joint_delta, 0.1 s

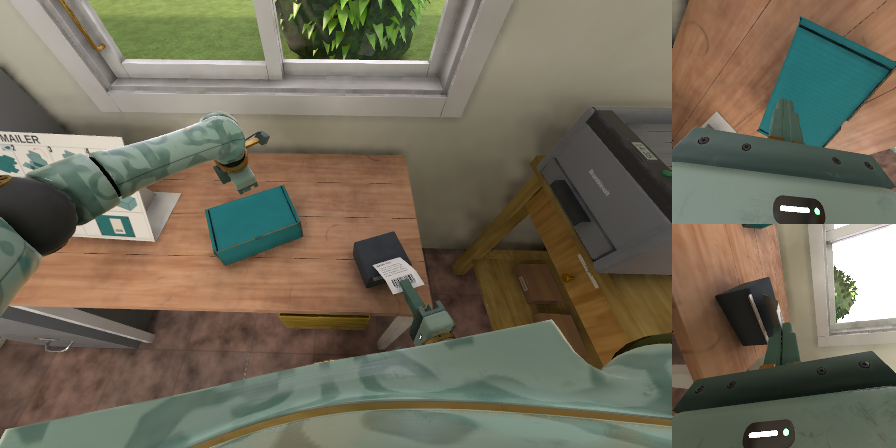R joints -8 51 -70 120 -59 -79 42, 273 -196 133, 97 11 -22, 21 2 98, 0. L joints 76 18 -92 63 86 -82 8, 603 145 162, 27 7 -96, -88 -39 -28, 0. Torso joints 427. Base. Head -10 56. Camera 108 -13 671, 55 -10 -83, -17 -98 0

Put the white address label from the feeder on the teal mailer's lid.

R493516505538509493481499 B500500500
